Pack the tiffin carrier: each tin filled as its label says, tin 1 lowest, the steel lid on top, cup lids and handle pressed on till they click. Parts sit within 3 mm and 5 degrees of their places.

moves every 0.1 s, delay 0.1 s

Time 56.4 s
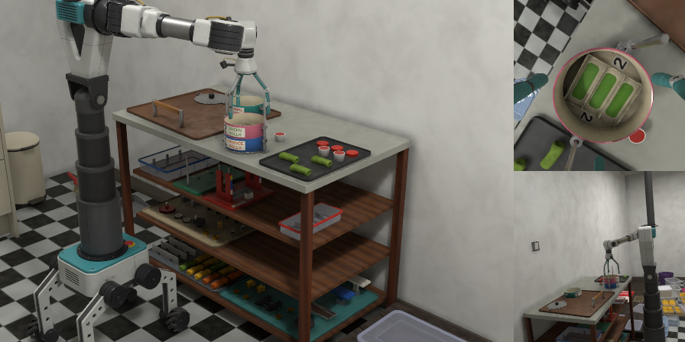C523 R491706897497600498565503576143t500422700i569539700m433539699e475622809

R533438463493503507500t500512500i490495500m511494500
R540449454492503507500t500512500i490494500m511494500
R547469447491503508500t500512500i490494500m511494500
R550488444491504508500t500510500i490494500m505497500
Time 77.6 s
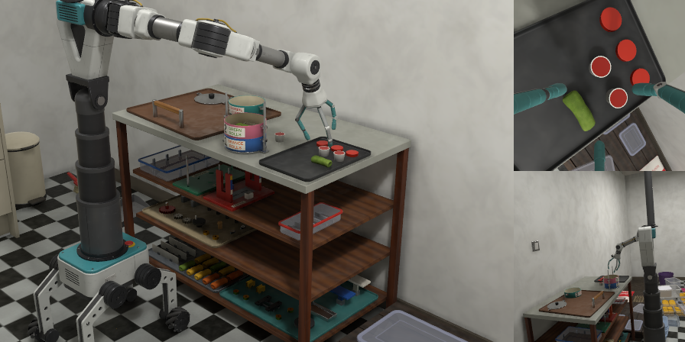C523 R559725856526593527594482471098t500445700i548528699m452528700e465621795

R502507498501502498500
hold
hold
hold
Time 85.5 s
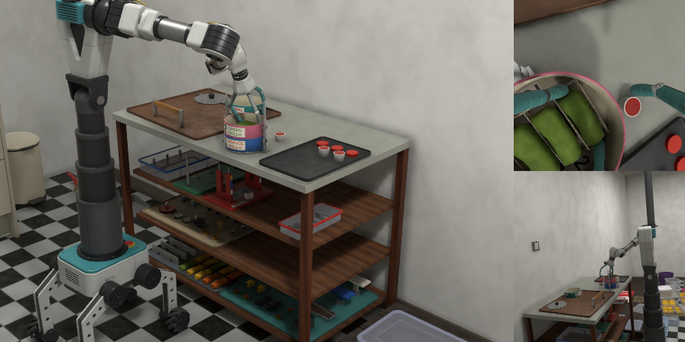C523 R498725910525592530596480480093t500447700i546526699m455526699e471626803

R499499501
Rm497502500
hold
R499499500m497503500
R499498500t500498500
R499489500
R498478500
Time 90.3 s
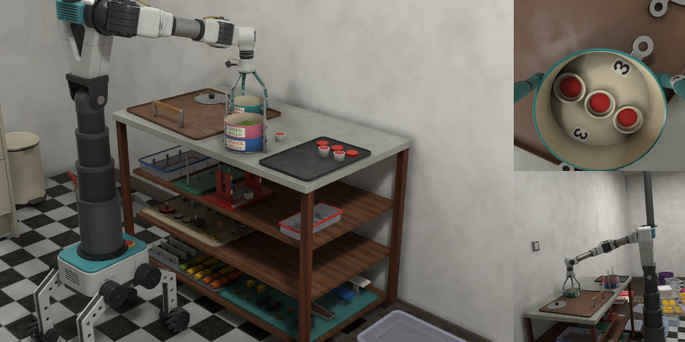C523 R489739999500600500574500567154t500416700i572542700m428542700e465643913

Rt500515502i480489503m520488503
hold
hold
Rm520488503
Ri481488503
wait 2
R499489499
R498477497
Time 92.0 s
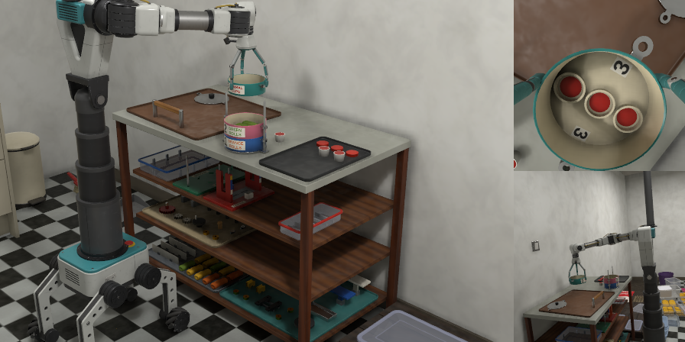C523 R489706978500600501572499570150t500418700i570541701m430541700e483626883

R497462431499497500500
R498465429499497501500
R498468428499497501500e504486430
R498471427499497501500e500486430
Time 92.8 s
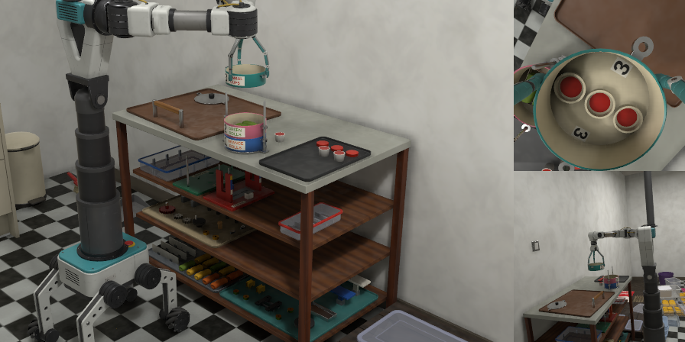C523 R489686929500600501566499575150t500419700i570542701m430541700e484618834

R497492427
R498499433
R497508450499499501500
R498512468
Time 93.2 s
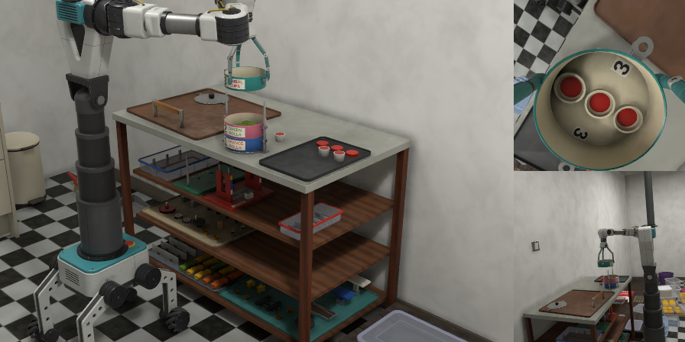C523 R489684905500600500565499576150t500419700i570542701m430541700e476618812

R498510486499499500500
hold
hold
hold
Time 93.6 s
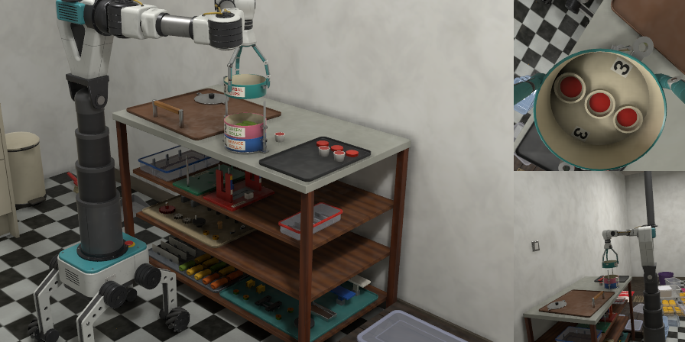C523 R489687899500600500564500577150t500419700i570542701m430541700e475619809

hold
R498498500
R498503500
R498513499501500500500
R498523499
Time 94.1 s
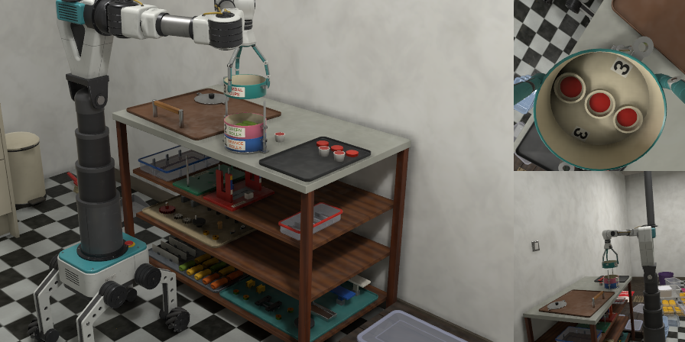C523 R489688899500600500564500577150t500419700i570542701m430541700e475619809

R498530499
R498529499
R498524499
R498515500501500499500
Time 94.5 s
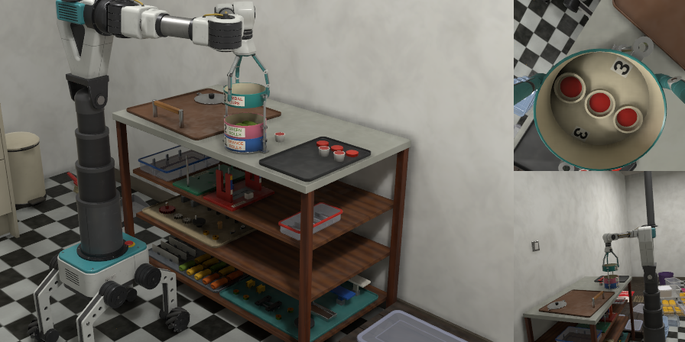C523 R489698899500600500564500577150t500419700i570542701m430541700e474621808

R498507500
hold
hold
hold
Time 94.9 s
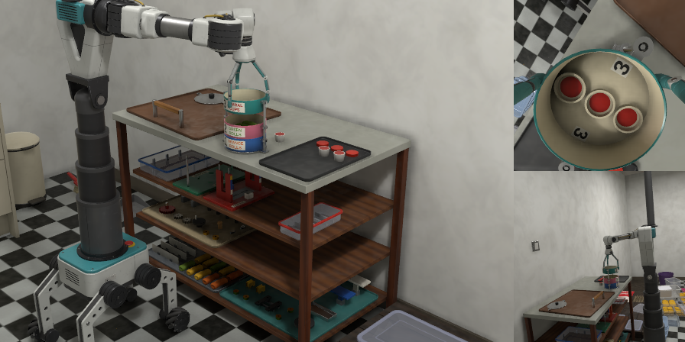C523 R489701899500600501564499577150t500419700i570542701m430541700e474621808

R498505500i481489503m521490503
R498512500
R498520500
R499523500
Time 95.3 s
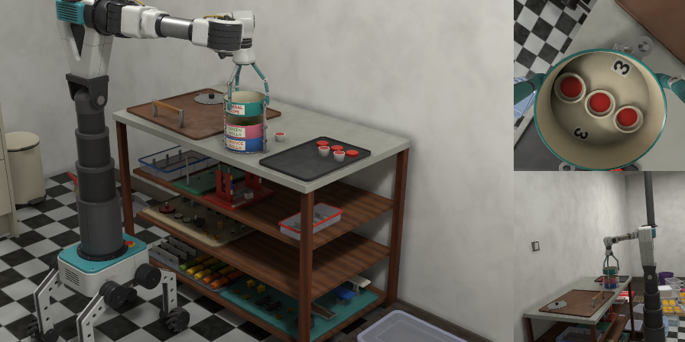C523 R489705899500600501564499577150t500419700i570541701m430542700e474622808

R498522500
R498518500t500509502i485492503m515491503
R498510500t500503501i495497501m505497501
Rt500499500i501500500m499500500
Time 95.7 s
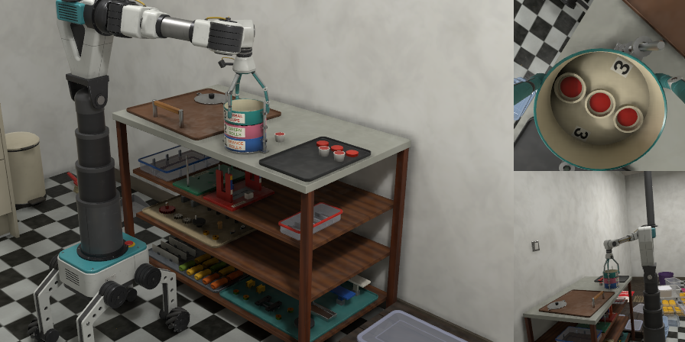C523 R488713899500600501564499577151t500418700i571542701m430542700e475623809

Rt500499500i501501500m499501500
Rt500498500i502501500m499501500
Rt500498500i502501500m498501500
Rt500495500i504502500m496502500
Rt500495500m495502500
Ri503501500
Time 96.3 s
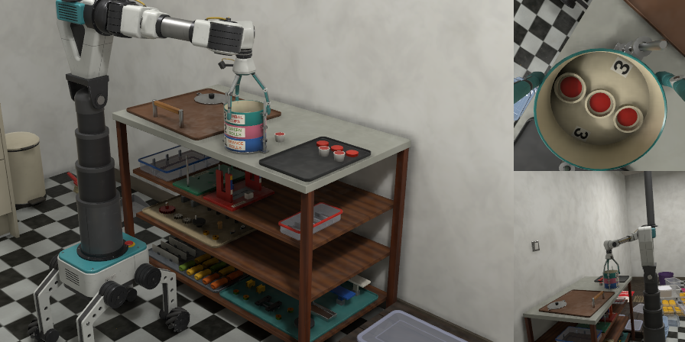C523 R488713899500600501564499577164t500412700i576545700m424545700e475623809

Rt500498499i502500499
Ri501500499m499500499
hold
hold
Rm499500500
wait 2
R499489500
R499479501500499500500
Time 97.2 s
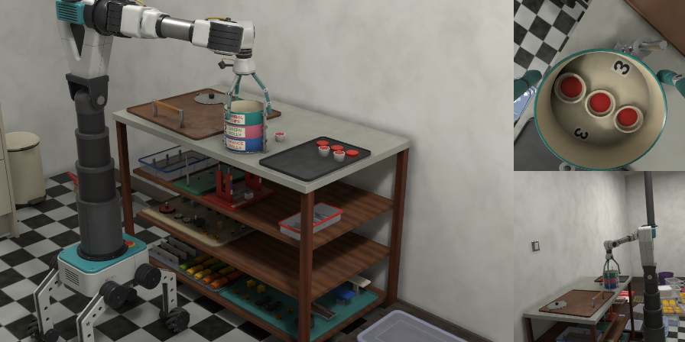C523 R488713899500600501564499577168t500410699i578545699m422545699e475623809

R503464508500497500500
R507456518500495500500t500504500i497499500m503498500e508490512
R516461535499492500500t500509500i492496500m508496500
R525473550499490500500t500513500i489494500m511494500
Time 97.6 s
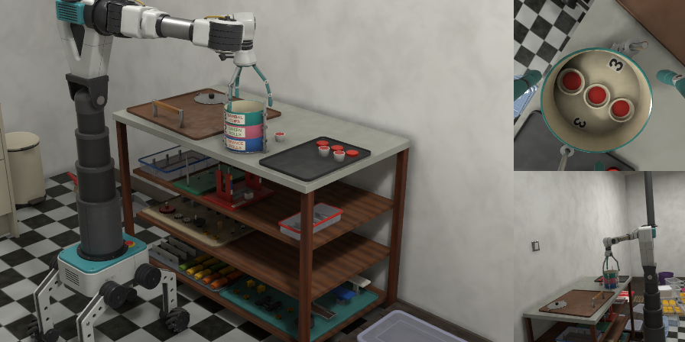C523 R490701902500600501561499579163t500412699i576544699m423544700e477621813

R530491561499488500500t500513500i490494500m510494500
R532504565500488500500t500513500i490494500m510494500
R532515565500487499500t500513500i490494500m510494500e518506567
R531522563500486499500t500513500i490494500m510494500
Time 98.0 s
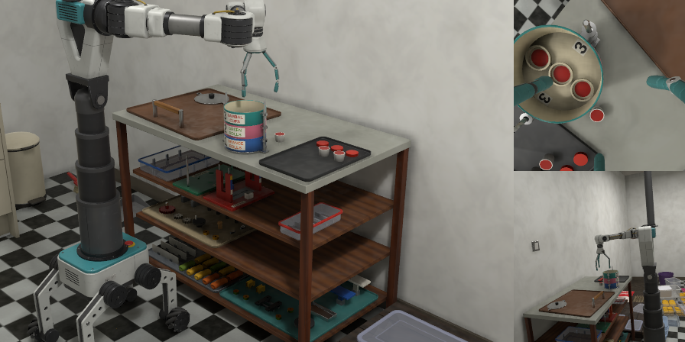C523 R501698922499600500550500587131t500430699i562536699m437536699e485622835

R530529561500486499500t500513500i490494500m510494500
R529534559501486499500t500513500i489494500m511494500
R527540555501487499500t500513500i489494500m511494500
R525545551501487499500t500512500i489494500m511494500
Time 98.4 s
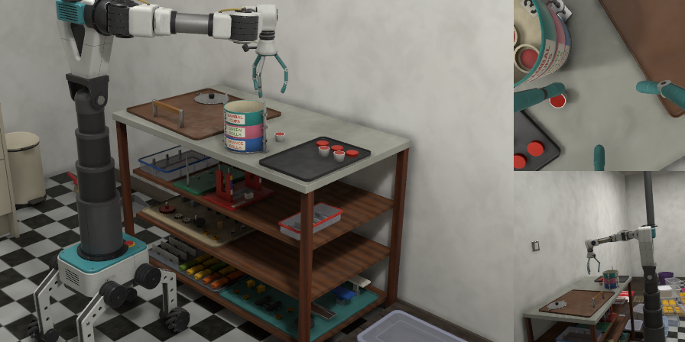C523 R511709943499600500535501594099t500447699i549529699m450529699e487627858

R521550543501489499500t500512500i490494500m510494500e492524556
R517552534501490499500t500512500i490494500m510494500e490524549
R510544521501493498500t500505500i490494500m510494500
R505533511500495498500t500504500i496497500m504497500
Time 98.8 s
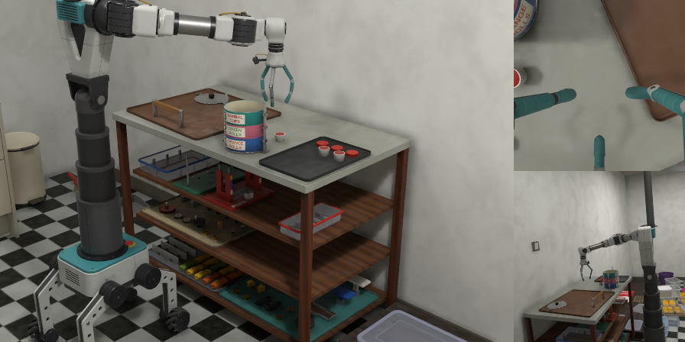C523 R519726958499600500522501598069t500462699i536521699m463521699e484634876

R501518504i496497500m504497500
Rt500504500i497498500m503498500
Rt500508499i490494498m510494498
Rt500502500i498499500m502499500
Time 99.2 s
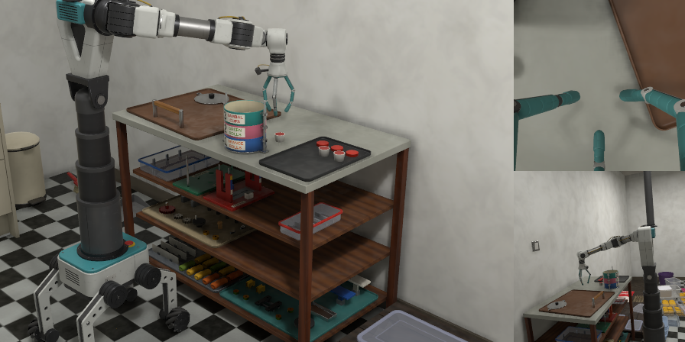C523 R520733960500600500519500598058t500466699i531517699m469518699e483637878

Rt500497500i501501500
hold
B498495500
Rm499501500 B496485500
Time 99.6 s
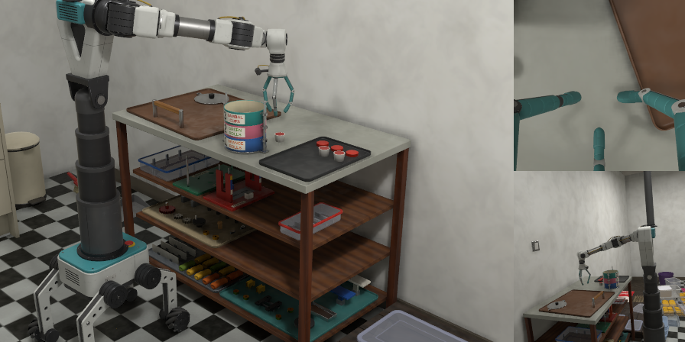C523 R520733960500600500519500598057t500465699i530517699m470517699e483637878

B493472500
B490461500
B488452500
R503500495501500501500 B486445500
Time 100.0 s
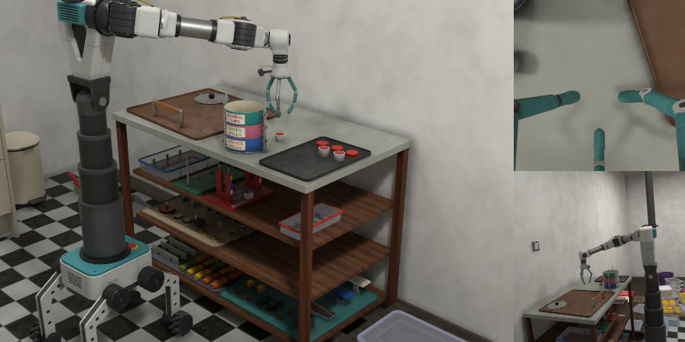C523 R526732950501600499519501598058t500464699i530517699m469518699e491637865

B485440500
B483437500
B483436500
B484438500
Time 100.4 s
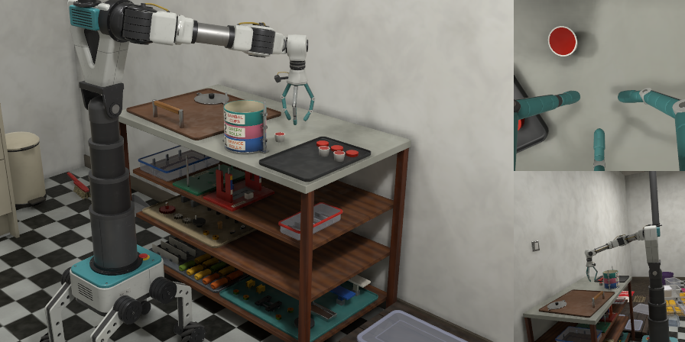C523 R542733928500600500519500598058t500464699i530517699m469518699e507637843

B485441500
B486447500
B488454500
B491463500
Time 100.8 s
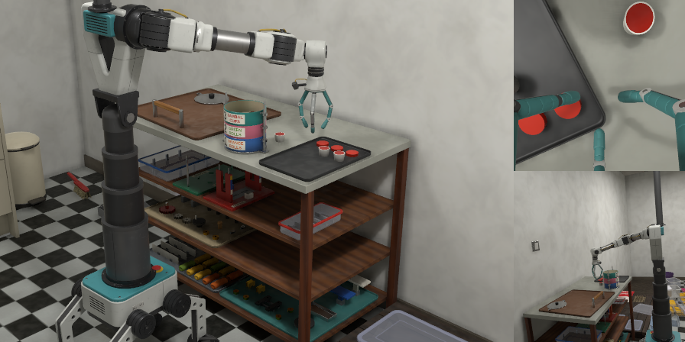C523 R556733907499600500519500598058t500464699i530517699m469518699e520637824

B493474500
B496485500
hold
hold
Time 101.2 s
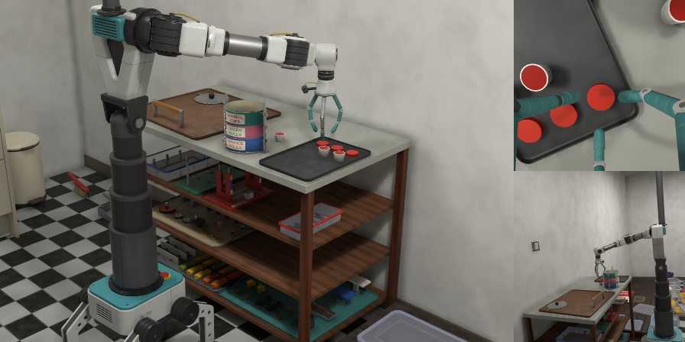C523 R562733899500600500519500598058t500464699i530517699m469518699e524637818

hold
hold
hold
R501500497
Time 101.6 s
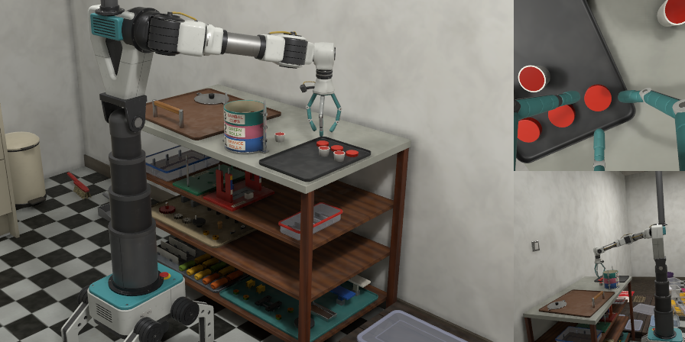C523 R561732900500600500519500598058t500464699i530517699m469518699e524637818

hold
hold
hold
hold
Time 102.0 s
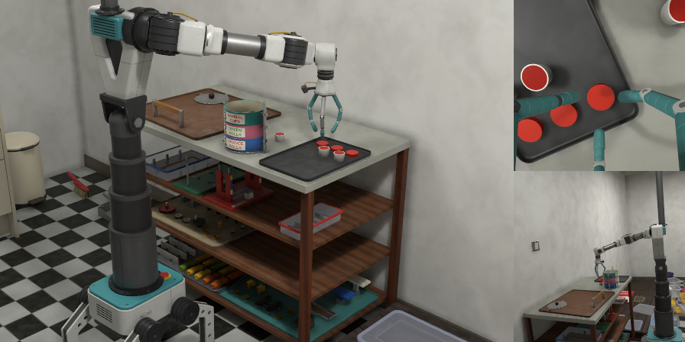C523 R561733899500600500519500598058t500464699i530517699m469518699e524637818

R498505500
R497512501
R497520502
R497524502
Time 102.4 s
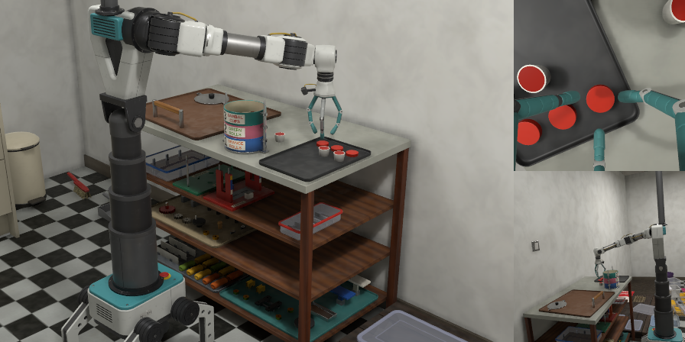C523 R561737900500600500519500598058t500464699i530517699m469518699e524639819

R498522501
R498518500
R498510500
hold
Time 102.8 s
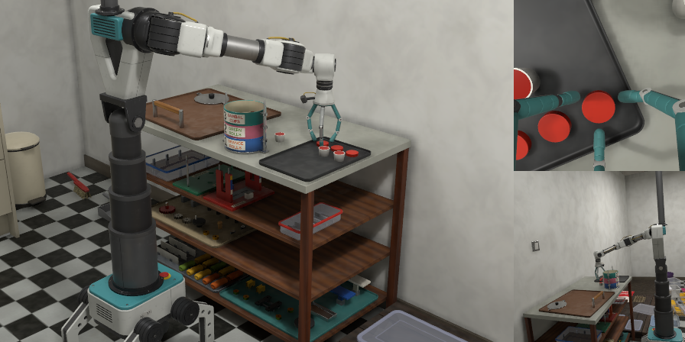C523 R561744900500600500519500598058t500464699i530517699m469518699e522642821

hold
Rt500502500i498499500m502499500
Rt500504500i496498500m504498500
hold
Rt500504500i496498500m504498500
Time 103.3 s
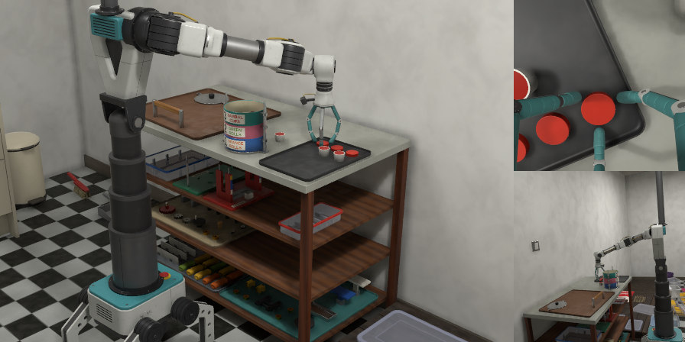C523 R561744900500600500519500598051t500468699i527516699m472516699e522643821

Rt500504500i496498500m504497500
Rt500504500m504498500
Rt500501500i499499500m502499500
Rt500505499i494496498m507496498
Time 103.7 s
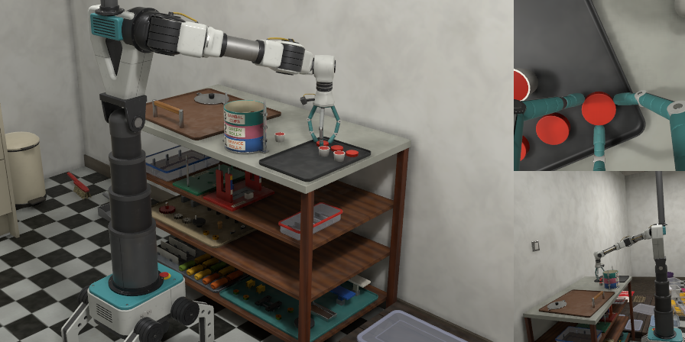C523 R561744900500600500519500598044t500471699i524514699m476514700e522643821

Rt500508498i490494497m510494497
hold
Rt500508498i490495498m510494497
hold
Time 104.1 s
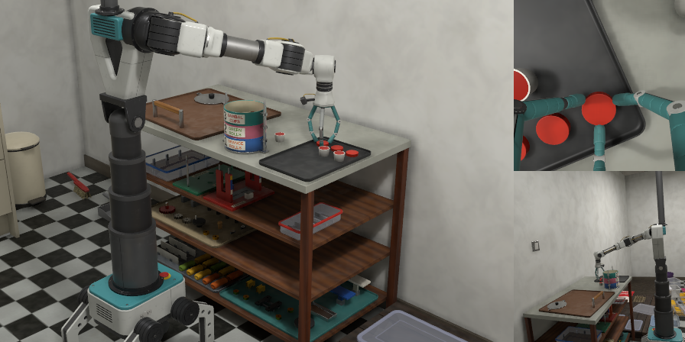C523 R561744900500600500519500598041t500473699i523513699m477514699e522643821

Rt500507499
hold
hold
hold
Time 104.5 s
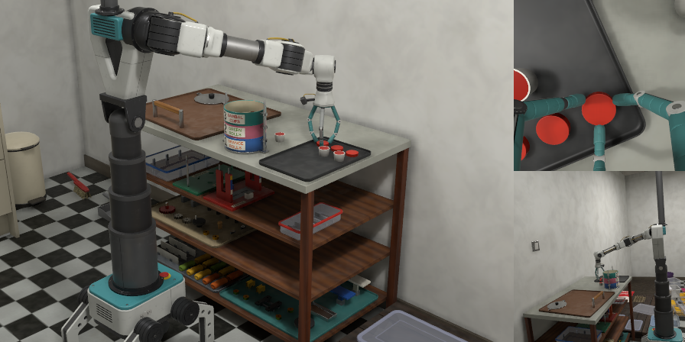C523 R561744900500600500519500598041t500473699i523513699m477514699e522643821

R499499499
hold
hold
R496490500
R492482503
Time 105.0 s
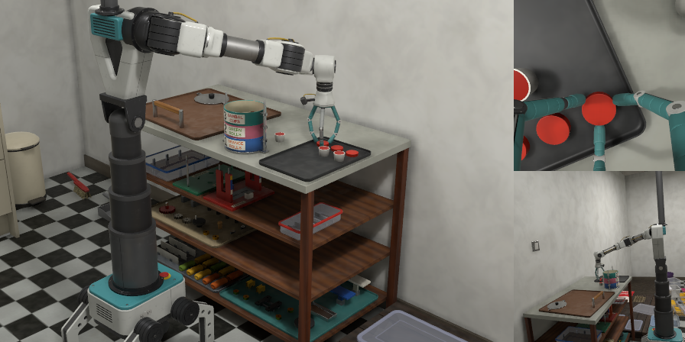C523 R561744900500600500519500598041t500473699i523513699m477514699e522642820

R478472511
R463469519e503486502
R448470527e501487507
R441475530e499490513
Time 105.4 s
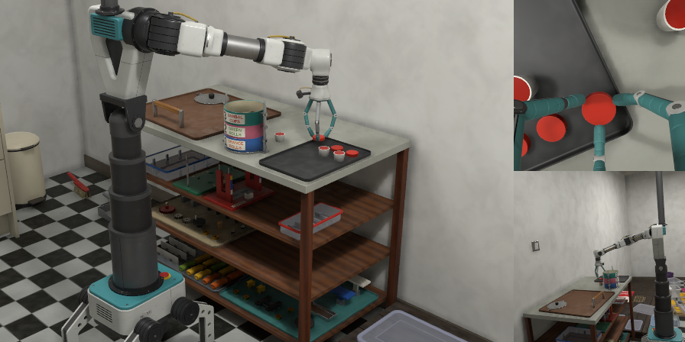C523 R553736904500600500519500598041t500473699i523513699m477514699e524638820

R439484531e496496517
R443492529
R456501522
R470506514
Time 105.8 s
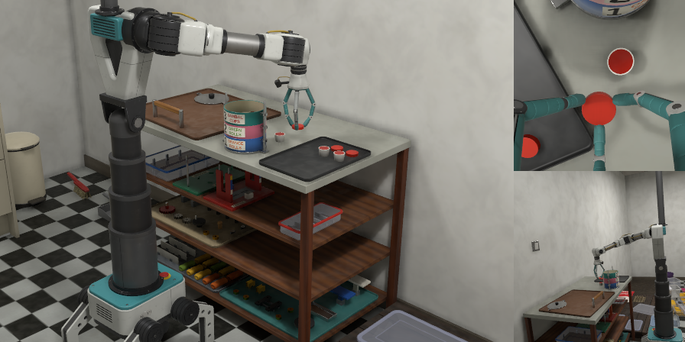C523 R534731914500600500519500598041t500473699i523513699m477514699e522637826

R485507506
hold
hold
hold
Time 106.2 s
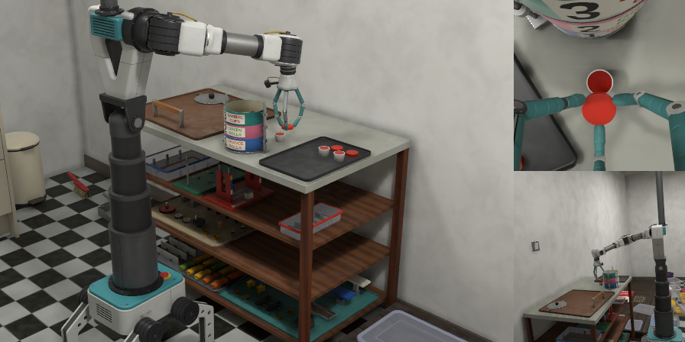C523 R528733917500600500519500598041t500473699i523513699m477514699e521639827

hold
R491501497i489496497m509493497
R484503495
R478506494
R479507494i491495498m511494498
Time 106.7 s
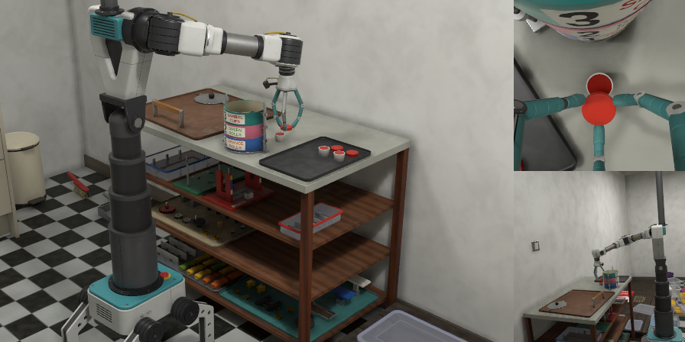C523 R526734916500600500519500598041t500473699i522514699m476513699e521640826

R485508496
R492507498
R497507499
R498506500
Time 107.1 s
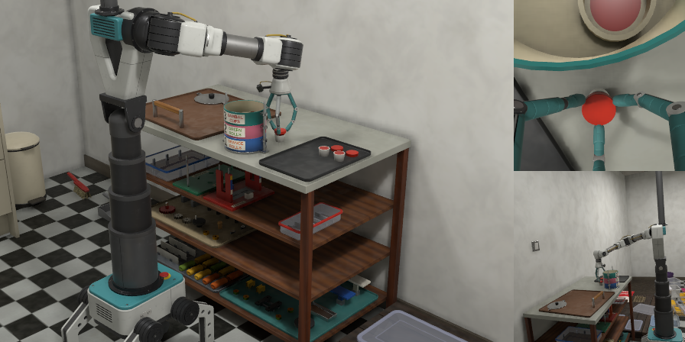C523 R521737915500600500519500598041t500473699i522514699m476513700e521641825

R499506500
R499505500t500505499i493496498m508496498
Rt500502499i498498499m503499499
Rt500499500i501500500m499500500
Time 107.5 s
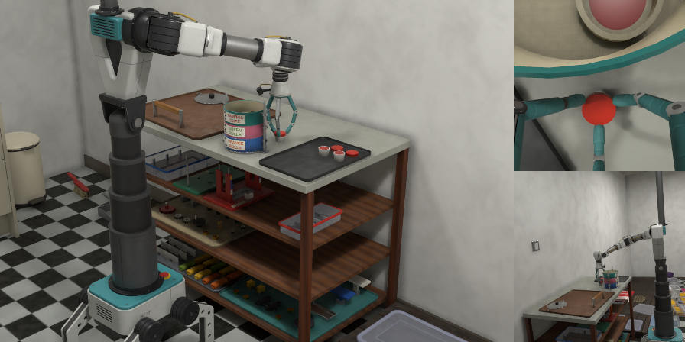C523 R521739914500600500519500598041t500473699i522514699m476513700e521642825

Rt500499500i501501500m499501500
Rt500498500i501501500m498501500
Rt500498500i502502500m498501500
Rt500497500i502502500m497501500
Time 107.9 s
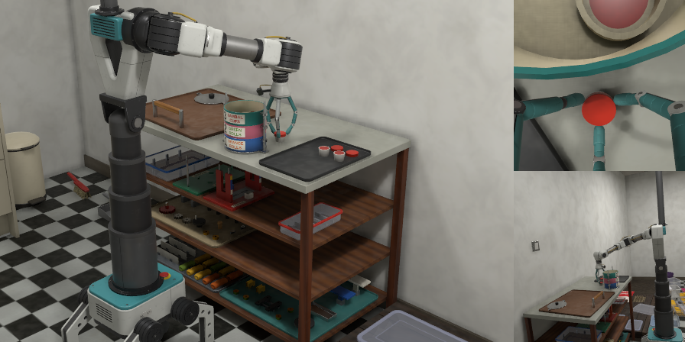C523 R521740914500600500519500598046t500470699i524515699m474515700e521642825

Rt500498500i503501500m498501500
hold
hold
Rm500501500
Ri501500501
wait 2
R498492500
R498487500t500502501i497498500m503498500
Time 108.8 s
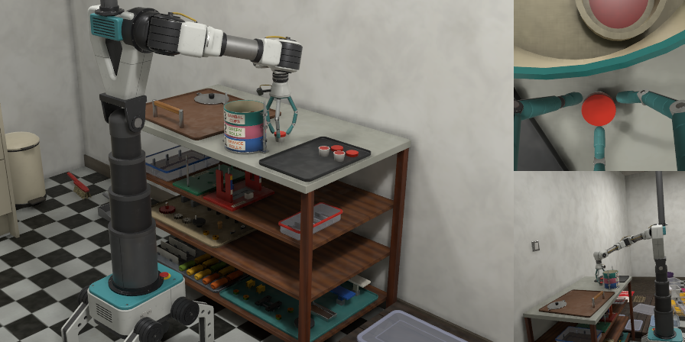C523 R521739914500600500519500598052t500468699i528516700m472516700e521642825

R499487500t500507501i492495500m507495500
R500493499t500511501i489494500m511494500
Rt500513500i489494500m511494500
Rt500505499i495497499m505497499
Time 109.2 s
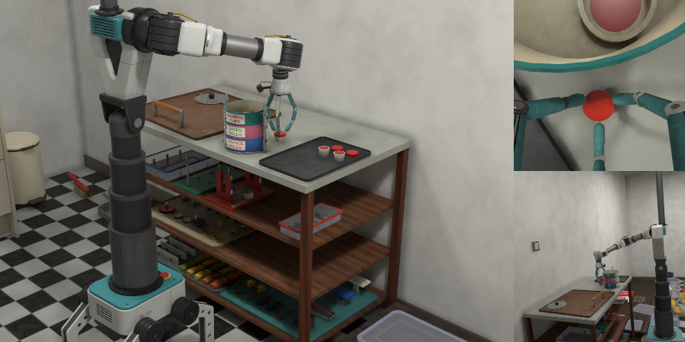C523 R521736914500600500519500598032t500477700i519511700m481511700e521641825

R499503499t500513495i484491494m515491494
R498507499t500502499i498499499m501499499
R498511500t500510497i488493496m511493496e498503503
R499510500t500495503i506503503m495503504
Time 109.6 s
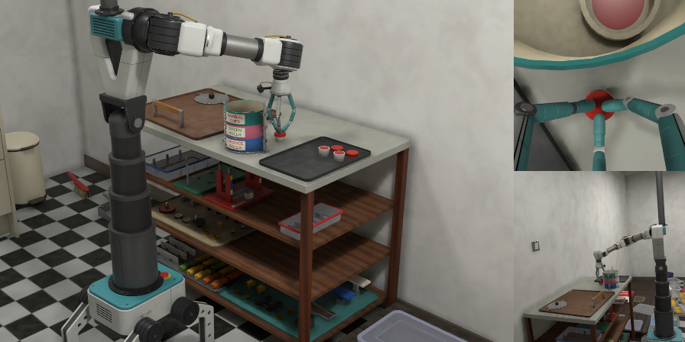C523 R522738914500600500519500598009t500488697i508505697m491505697e521642825

R499510500t500501501i496498500m504498500
Rt500510497i486492495m514493495
Rt500517494i480489491m520489491
Rt500511497i488494495m512494495
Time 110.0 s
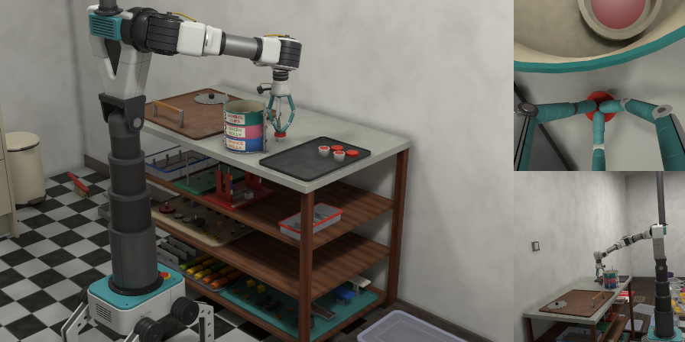C523 R522738914500600500519500598000t500491696i504501696m495501696e521641826

Rt500504500i494498498m506498498
R498509499t500499502i500501501m501501501
R498512499t500498502i502503501m498502501
R498514499t500496502i503503502m497503502
R498515498t500496502i504504502m496504502
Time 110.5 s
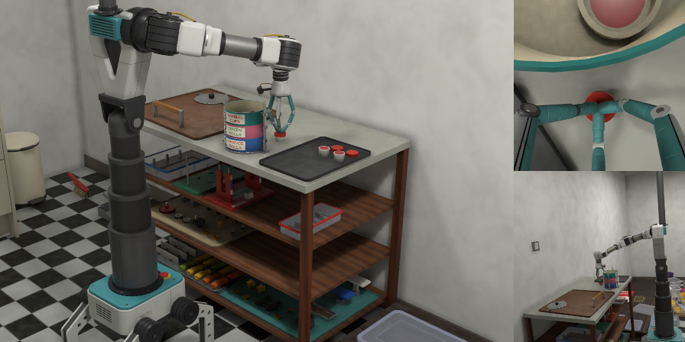C523 R522738915500600500519500598000t500492696i505502696m495502696e521642826

Rt500495503i505504503m495504503
hold
Rt500494503i506504503m494505503
Ri506504503
hold
R498513498t500494503i506504503
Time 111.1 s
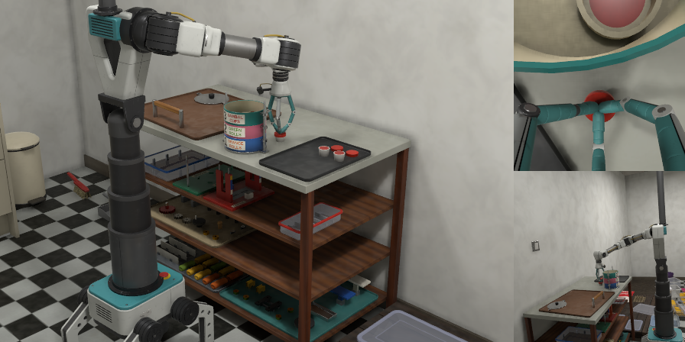C523 R522738915500600501519499598002t500492696i506502696m493503696e521642826

R498508498t500493503i507505503m493505503
R498502498t500490503i509506503m491506503
R498497498t500489503i510507503m490507503
R498493498t500489504i510507504m490507504
R498493498t500485503i514508503m487508503
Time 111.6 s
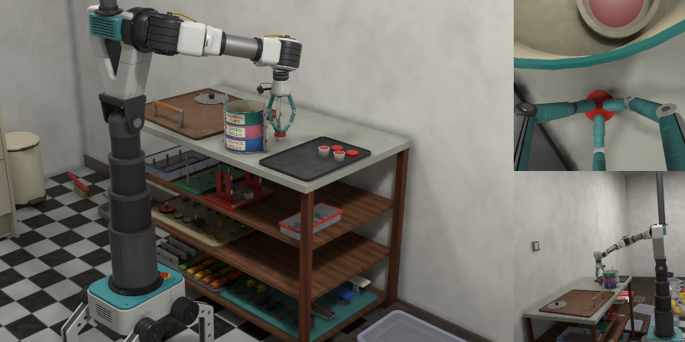C523 R522737915500600500519500598021t500483699i514508699m485509699e521641826

Rt500482501i515509501m483510501
Rt500484500i514508500
Rt500492499i508505499m492504499
Rm498501500
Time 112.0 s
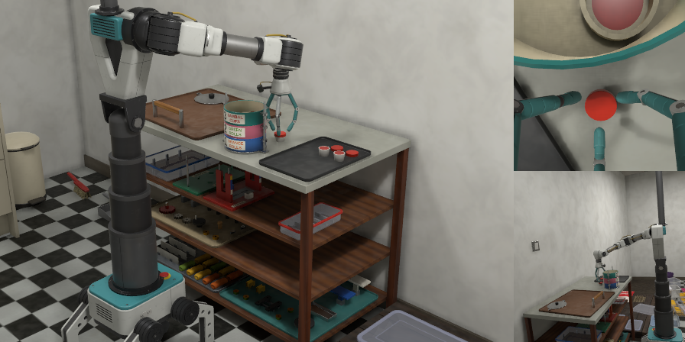C523 R522736914500600500519500598059t500464700i531518700m469518700e521641825

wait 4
R498501500i500499500
R499507500
R499513500t500503500i498498500m503498500
R499512499t500509500i493496500m505497500
